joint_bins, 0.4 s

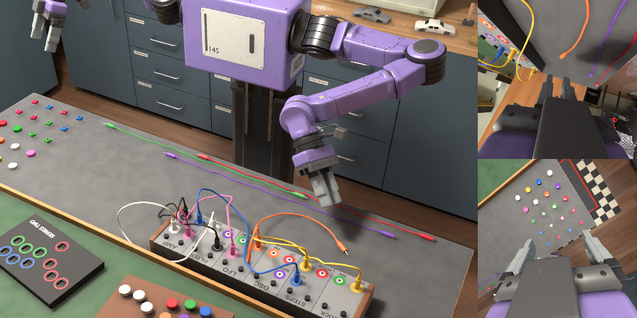R joints 67 117 135 129 65 101 -168, 354 -476 248, 39 -18 -90, -43 -90 0, 94. L joints 131 79 37 130 -103 -109 -19, 454 433 102, 43 60 -68, -90 38 -23, 20. Torso joints 731. Base. Camera 1394 691 972, -70 -37 -62, -46 89 0

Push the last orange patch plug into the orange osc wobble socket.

128 128 128 128 128 128 128 255 109 117 111 126 85 139 105 54 128 128 128 128
